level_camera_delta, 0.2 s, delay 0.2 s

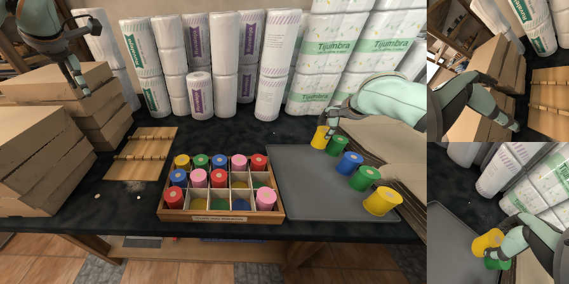R 349 339 423, 0 100 0, 12 0 99, 40, tips 13 15 105, 17 67 105, 3 68 105. L -344 146 401, -1 100 0, 72 0 -70, 81, tips 12 10 103, 18 -89 104, 3 -90 105. Base. Head 14 29. Camera 449, -3 65 76, 100 5 0

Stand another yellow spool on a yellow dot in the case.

R439451470500479500486t500507498i500495499m501497499 L500500500t500500500i500500500m500500500 B500500500
